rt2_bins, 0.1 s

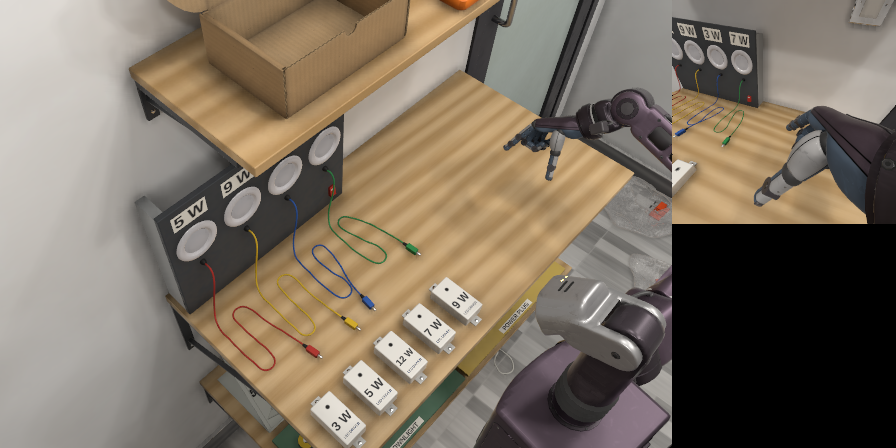R 426 -381 198, -3 55 -84, 100 7 1, 61, tips 13 -11 103, 13 89 104, 5 36 63, -9 33 56, -18 33 50. Base. Camera -4 430 1132, 46 -37 -81, -62 -79 1

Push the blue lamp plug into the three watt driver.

0 134 146 122 131 127 141 63 128 128 128 128 128 128 128 128 128 128 128 128 128 128 128 128 128 128
